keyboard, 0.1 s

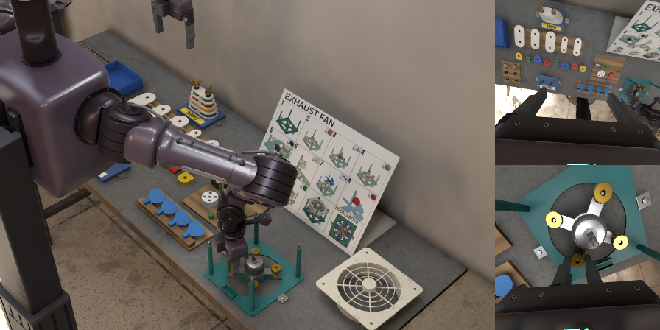R -50 1411 1246, 0 100 0, 35 1 -94, 24. L -202 985 1673, 0 100 0, 73 0 -68, 110. Base. Camera 1452, -1 65 76, 100 1 0

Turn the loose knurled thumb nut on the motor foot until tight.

R> e10 x6
